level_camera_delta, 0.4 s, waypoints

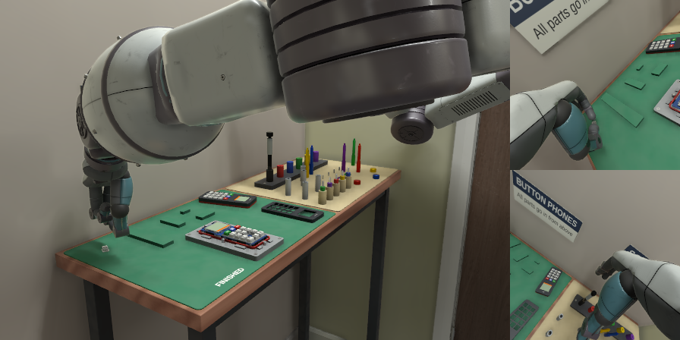R 79 88 1082, 0 100 0, -87 0 49, 119, tips 21 -14 152, 30 130 154, 6 130 155. L -257 306 724, 1 100 0, 59 -1 -81, 1, tips 24 -42 133, 27 -74 135, 9 -54 92. Camera 1146, 0 25 97, 100 1 0

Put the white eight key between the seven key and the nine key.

R500500500500500500500 L468512497500506501500t500500500i500500500m500500500
